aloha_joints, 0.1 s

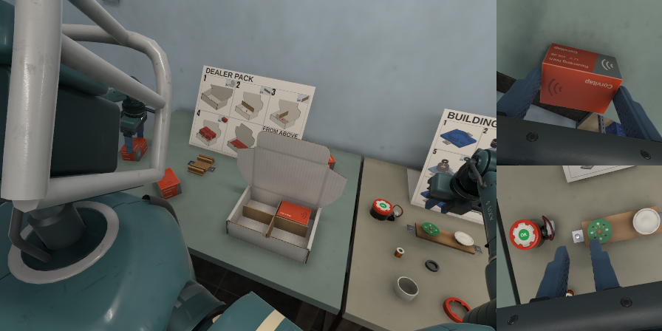R joints 93 46 -85 59 -91 72 -2, 658 -369 906, 41 11 -91, 26 -97 0, 25. L joints 105 79 -109 89 84 -94 132, 400 536 834, -11 17 -98, -84 -54 0, 82. Torso joints 271. Base. Camera 4 -250 1387, 63 45 -63, 60 -80 4
[1.832, 1.386, -1.903, 1.562, 1.468, -1.633, 2.304, 0.74, 1.620, 0.805, -1.484, 1.031, -1.587, 1.258, -0.038, 0.23, 0.271, 0.000, 0.000, 0.000]

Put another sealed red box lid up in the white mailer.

[1.849, 1.390, -1.887, 1.568, 1.467, -1.664, 2.284, 0.70, 1.620, 0.806, -1.484, 1.033, -1.587, 1.258, -0.038, 0.23, 0.271, 0.000, 0.000, 0.000]
